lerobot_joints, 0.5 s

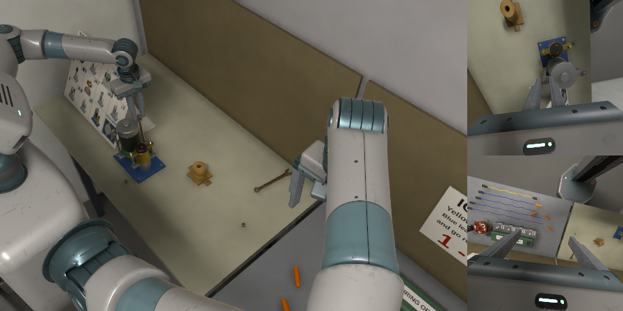R joints -7 122 26 114 -54 91 -146, 424 -428 537, 0 0 -100, 0 100 0, 128. L joints 79 63 -88 111 82 -84 130, 539 381 194, -1 1 -100, -99 14 1, 20. Torso joints 880. Base. Camera 11 -585 1202, 47 45 -76, 69 -72 1
{"right_j1.pos": -6.5, "right_j2.pos": 122.1, "right_j3.pos": 25.8, "right_j4.pos": 114.4, "right_j5.pos": -53.8, "right_j6.pos": 91.2, "right_j7.pos": -146.0, "right_grip.pos": 100, "left_j1.pos": 79.0, "left_j2.pos": 63.1, "left_j3.pos": -88.5, "left_j4.pos": 110.9, "left_j5.pos": 82.2, "left_j6.pos": -84.4, "left_j7.pos": 130.3, "left_grip.pos": 15, "t1.pos": 880.1, "forward.pos": 0.0, "left.pos": 0.0, "turn_left.pos": 0.0}

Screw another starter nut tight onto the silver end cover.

{"right_j1.pos": -6.6, "right_j2.pos": 122.1, "right_j3.pos": 25.8, "right_j4.pos": 114.3, "right_j5.pos": -53.8, "right_j6.pos": 91.2, "right_j7.pos": -146.0, "right_grip.pos": 100, "left_j1.pos": 79.2, "left_j2.pos": 63.0, "left_j3.pos": -88.9, "left_j4.pos": 111.0, "left_j5.pos": 82.0, "left_j6.pos": -84.2, "left_j7.pos": 102.6, "left_grip.pos": 0, "t1.pos": 880.2, "forward.pos": 0.0, "left.pos": -0.1, "turn_left.pos": 0.0}
